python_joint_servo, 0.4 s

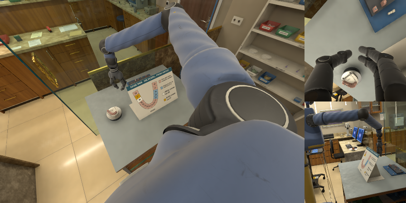R joints 94 44 -116 88 -67 4 -85, 820 -367 1010, -1 0 -100, -78 -63 0, 17, tips 0 -21 176, 15 18 178, -15 19 178. Torso joints 925. Base. Head -45 52. Camera 112 -61 1733, 43 -43 -79, -71 -71 0
arm.servo_j([1.632, 0.761, -2.025, 1.530, -1.164, 0.065, -1.479])
arm.gripper.move(0.017)
arm.move_thumb(0.000, -0.021, 0.176)
arm.move_index(0.015, 0.018, 0.178)
arm.move_middle(-0.015, 0.019, 0.178)
torso.move(0.925)
base.move(0.000, 0.000, 0.000)
head.move(-0.787, 0.906)

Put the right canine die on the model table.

arm.servo_j([1.619, 0.835, -2.031, 1.416, -1.158, 0.091, -1.500])
arm.move_thumb(0.000, -0.020, 0.176)
arm.move_middle(-0.015, 0.020, 0.178)
torso.move(0.924)
